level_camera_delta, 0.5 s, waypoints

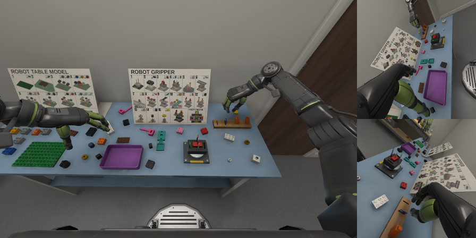R 266 451 457, -2 100 0, -100 -2 0, 14, tips 15 33 124, 24 61 126, 6 61 125, -10 40 66, -21 39 60. L -303 362 237, 0 100 0, -77 0 -63, 96, tips 15 12 123, 21 -106 124, 4 -106 125, -13 -107 122, -28 -104 102. Base. Head 0 49. Camera 1402, 0 75 66, 100 0 0

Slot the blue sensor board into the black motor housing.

R501582504500501498499t500500500i500500500m500500500l500500500 L500500500500500500500 B500500500 E500500
